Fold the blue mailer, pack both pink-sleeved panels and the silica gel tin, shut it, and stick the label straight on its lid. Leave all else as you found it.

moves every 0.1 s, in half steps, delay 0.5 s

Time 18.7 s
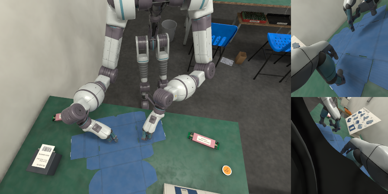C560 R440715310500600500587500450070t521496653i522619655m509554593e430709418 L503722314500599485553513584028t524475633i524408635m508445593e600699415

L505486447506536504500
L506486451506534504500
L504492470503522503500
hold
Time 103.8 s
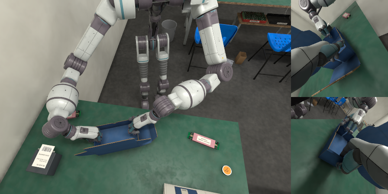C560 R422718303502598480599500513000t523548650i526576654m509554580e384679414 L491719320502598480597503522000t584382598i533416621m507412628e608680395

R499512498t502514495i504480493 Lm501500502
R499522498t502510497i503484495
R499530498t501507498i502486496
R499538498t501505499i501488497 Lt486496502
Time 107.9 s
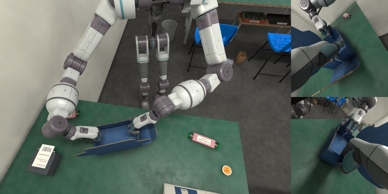C560 R422718303502598480599500513000t523549650i525574653m509555580e384679414 L491719320502598480597503522000t584383599i532415622m507412628e608680395

R501528497t500509497i501488496
R501534497t500506498i501490497 Lm500500501
R499538498t501505498i501493498
R498538496t501505499i501494499 Lt486496501m501500501
R498542496t501505499i501495499
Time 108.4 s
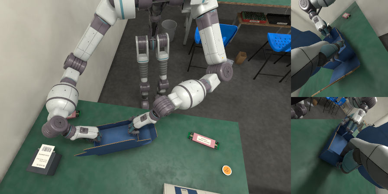C560 R422718303502598480599500513000t523549651i525574654m509556579e384679414 L491719320502598480597503522000t584382599i532416622m506412628e608680395

Rt501505499i501496499 Lt487496502i501499502
Rt501505499i500497499
Ri500498499
R495540498t501503499m500500503
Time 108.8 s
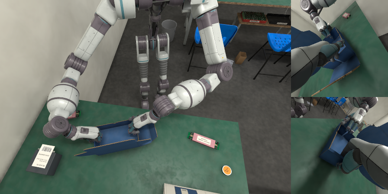C560 R422719303503598480599500513000t521547651i524573653m509556577e384680415 L491719320502598480597503523000t583382599i532416621m506412628e608680395

R495542498t500501500i501500500m500500501
R495546498t500500499i500501500
R492548497t500500499
R490546498t500501499i499501500m500500502
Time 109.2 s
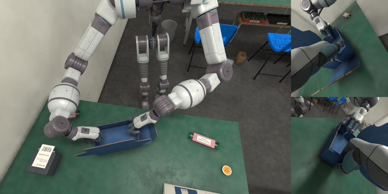C560 R423720303502598480599501513000t521545652i525571653m509556574e384680414 L491719320502598480597503523000t583382598i532415621m507413628e607680395

Rt500501500i500501500m500500502 Lm499499501
Rt501497500i500504500m500499503 Li501500503
Rt501497500i500504500m501500504
Rt501497500i500503500m501500505 Lm500499502
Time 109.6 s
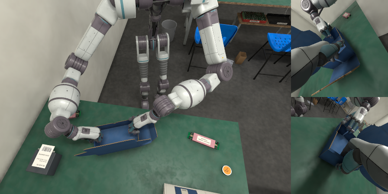C560 R423720303502598479599501513002t521542652i525572653m509556573e385680414 L491719320502598480597503523000t583382598i532415621m507413628e607680395

Rm501500506
Rt499500500m500500507
Rt500501500m500500508 Lt488496502
R488544499i500498500m500500508
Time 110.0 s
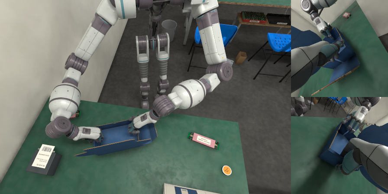C560 R424721303501598479599502513006t521539652i524577653m509555571e385680414 L491719320502598480597503523000t583382598i532415621m507413628e607680395

Rm500500509
Ri500497500m500500509
Ri500497500m500501510
Ri500497499m500501511 Lt488497501i502499502
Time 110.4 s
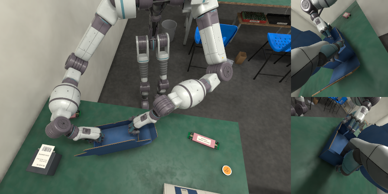C560 R424721303501598480599502513009t522538652i524580654m509555572e385680414 L491719320502598480597503523000t583382599i532416621m507413628e607680395

R492534497t500497501i499501501m499501524 L504510494501496493500
R492516497m499502526 L504484494497492493500t489497501
R495506494i499502501m499502526 L505454496493488494500
R498508495m499505520 L509430496491484495500t489495500m500500499
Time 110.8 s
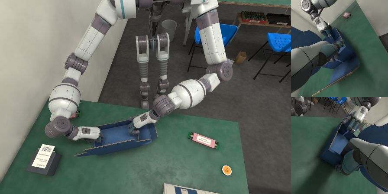C560 R423721303501598479599501513008t521539652i524579654m509555573e384680414 L491719320502598480597503523000t583382599i532416622m507413628e607680395

R500512496t500503500i500498499m500501507 L512422501490484493500t505501499i499500498
Rt500505500m500500501 L517420503490484493500t509503499i498501498m500501499e512474483
Rm500500499 L518418505489484496500t510503499e512472483
Rt500504500i500499500 L519420507489484496500
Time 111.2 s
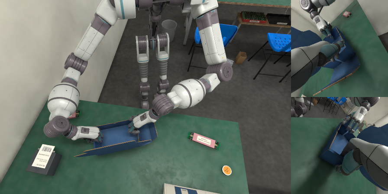C560 R422719304502598479599500513011t521536653i523582655m509554587e383680415 L492716320505597478596501526000t578381600i534415623m507412630e608680394

Rt500501500i500501500 L513438505491488495500
Rt500502499i500497499m500500501 L505476502497494497500
Rt500506498i501492498m500500498 L500500500
Rt501511497i502487497m500500496
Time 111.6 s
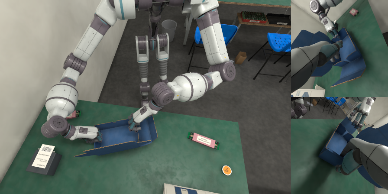C560 R422717303503598480599499513009t521538653i523581655m509554593e383679414 L495700320511595472593500536000t578380599i533415622m507412629e610676392

Rt501510497i502488497m500500496
Rt501509497m500500496
Rt501508497m500500496
Ri501492498m500500496 L496506502
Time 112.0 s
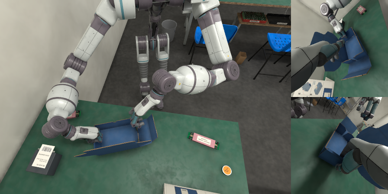C560 R422718303503598480599500513006t522542653i523581655m509554591e384679414 L498686321515593467590501544000t584382599i532416622m507413629e611672390

Rt501507498m500500496
Rm500500497
Rm500501497
L500506500
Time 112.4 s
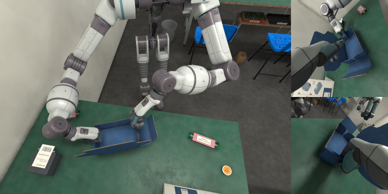C560 R422718303502598480599500513000t522547651i524574653m509554586e384679414 L498687321516593467590500544000t584382599i532416622m507413629e611672389

hold
L500504500t508511506i499497510m500503498
Lt514544529i497484527m500512492
Lt494582549i493466531m500524480
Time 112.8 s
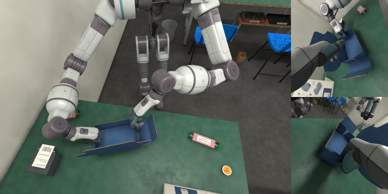C560 R422719303503598480599500513000t522548651i524574653m509555580e384679414 L498687321516593468590500544000t584382599i532416622m507413629e611672389

Lt449608549i493462520m501527472
Lt432591529i493476506m501519477
Lt445551508
Lt475526496i497496498m501503493
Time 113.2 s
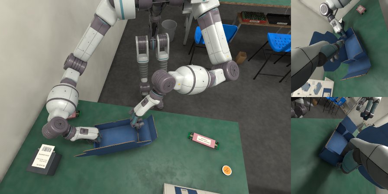C560 R422719303503598481599500513000t522548651i524574653m509556579e384679414 L498687321516593468590500544000t585384600i532415624m507413628e611672390

Lt487511497m501502495
Lt492507498
hold
hold
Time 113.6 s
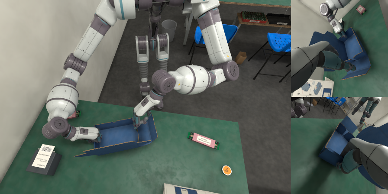C560 R422719303503598481599500513000t522548651i524574653m509556579e384679414 L498687321516593468590500544069t542498656i523374654m508443599e611672390

hold
hold
hold
hold
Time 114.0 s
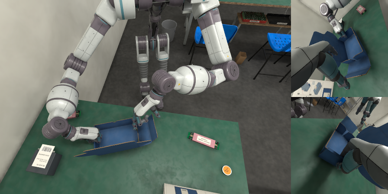C560 R422719303503598481599500513000t522548651i524574653m509556579e384679414 L498687321516593468590500544085t524513652i521371653m509445594e611672390

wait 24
Rt502507498i501491497
hold
hold
hold
hold
hold
hold
hold
hold
hold
hold
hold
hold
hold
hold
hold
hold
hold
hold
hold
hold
Rt503507499
hold
L513498509501496497500t500498501i500503501
L543496531503490492500
Rt502508498 L569492541506490489500t500495501i500505502
L582490531509494485500t500497501
L584492517511498482500t500496500i500505501
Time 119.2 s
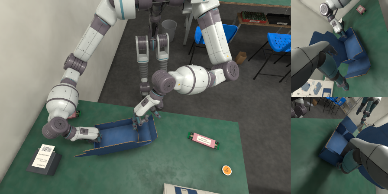C560 R422719303503598481599500513000t522548651i524573653m509556579e384679414 L498687321516593468590500544085t521514652i521370652m509445593e611672390

L581496509514500478500t500496501i500506501m500500499
L569510506514500478500t500499500i500501500
L546534504511498482500t500498500i500502500
L522558501508498488500t500496500i500504500
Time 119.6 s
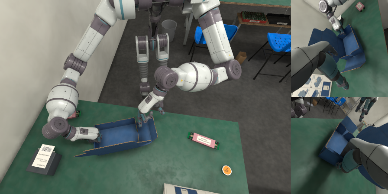C560 R422719303503598481599500513000t522547652i524573653m509556579e384679414 L509686328523593471587494549080t521510653i521374654m509445593e619670393

L506572499504500494500
L489566496498500501500t500496500i500504500
L470546492493500510500t500496500i500504500
L454524490489500518500i500504500e491526515
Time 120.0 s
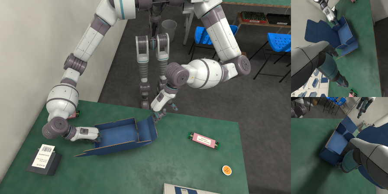C560 R422719303503598481599500513000t522548652i524573653m509556579e384679414 L524686330535591478585479548074t521507654i521379655m509445593e626666393

Rt502509497i501491498 L443510491486502526500t500497500i500503500
L446502492484502527500t500497500i500502500
L457502493485500524500t500497500
L464506494487500524500t500499500i500499500
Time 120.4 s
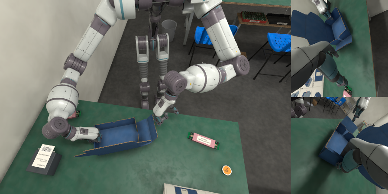C560 R422719303502598481599500513000t522548652i524573653m509556579e384679414 L526700330539590481584474548067t521502654i522384655m509445593e626670397

L470508496488502523500t500494500i500507500m500500499
L472508495488502521500t500485500i501516500m500501496
L471508494487500519500t501476499i502525499
L469510494488500521500t500503499i500493499m500500502
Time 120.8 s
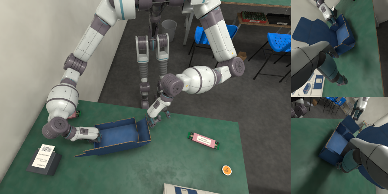C560 R422719303502598481599500513000t522548652i524573654m509555579e384679414 L515703328524593473587492549061t522498654i521388655m509445593e623676401

L469510494488500521500i499483499
L472510495488498521500t499506500i498487500
L476512500486492522500t499501500i499495499
L479514503484488523500t500501500i500495499
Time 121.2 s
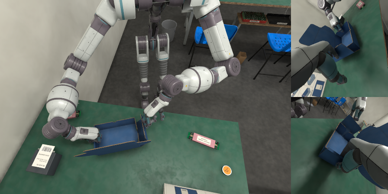C560 R422719303503598481599500513000t522548652i524573654m509555579e384679414 L507704327509593464587510549051t522492654i522396655m509445591e623682407

L480514505484486523500t500507500i500490499
L481514502485486520500t500502500i500496500
L480514500484488518500t500504500i500496500
L480514500485490516500i501497500
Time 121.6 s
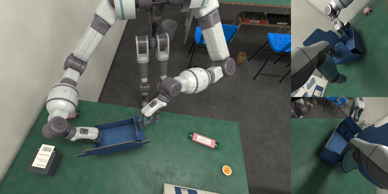C560 R422719303503598481599500513000t522548652i524573654m509555579e384679414 L500705325496590456583527548052t522491653i521392654m509446593e621689414

L480512500487490515500t500503500i501497500
L477512497487496515500t500501500i501500501
L472514491487504515500t500499500i501502501
L469512485489514514500t500497500i500506501
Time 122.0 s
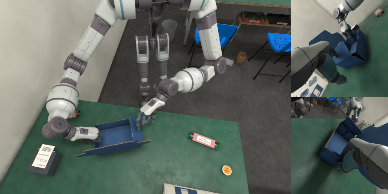C560 R422719303503598481599500513000t522548652i524573654m509555579e384680414 L496708325486583447572546552057t521493653i521386654m509445593e615701428

L473508479494524507500t500495500
L479504477500530500500t500493500i500507500
L480502476502532495500t500496500i501508500
L482504480505530491500t500494500i501510500
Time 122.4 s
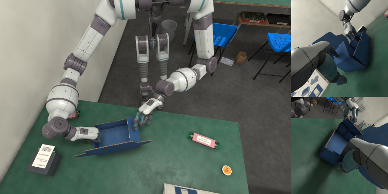C560 R422719303503598481599500513000t522548652i524573654m509555579e384680414 L491710325478575437563560550060t521495653i521385654m509445593e605710440

L484502483508526488500t500496500i500510500
L485502487509522485500t500494500i500510500
L488502488509516485500t500492500i500505500
L496508491508510488500t500490500i501505500
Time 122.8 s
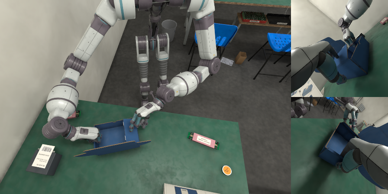C560 R422719303502598481599500513000t522548652i524573654m509555579e384679414 L485710321466571438566565538053t521491653i521390655m509445593e612703430

L505518491t500490500i500501500
L512524492t500498499i501507499m500500499
L511526495m500500497
L505522498t500499499i501510499
